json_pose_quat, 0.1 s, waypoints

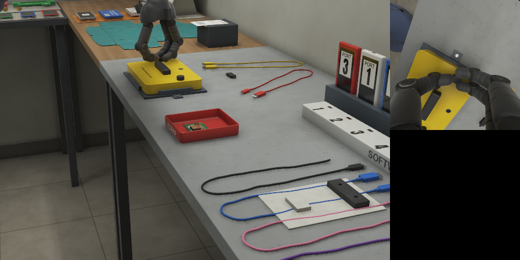R 667 -443 887, -1 0 -100, 95 -32 -1, 4, tips 0 -15 158, 15 9 159, -15 13 160. Base. Camera -637 -1195 1278, 83 41 -37, 44 -90 -1
{"arm": {"position": [0.667, -0.443, 0.887], "rotation": [0.003, -0.813, -0.583, 0.004], "gripper": 0.004, "thumb": [0.000, -0.015, 0.158], "index": [0.015, 0.009, 0.159], "middle": [-0.015, 0.013, 0.160]}, "base": [0.000, 0.000, 0.000]}

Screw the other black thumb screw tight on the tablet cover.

{"arm": {"position": [0.668, -0.444, 0.889], "rotation": [0.003, -0.659, -0.752, 0.000], "gripper": 0.009, "thumb": [0.000, -0.018, 0.158], "index": [0.015, 0.012, 0.159], "middle": [-0.015, 0.016, 0.160]}}
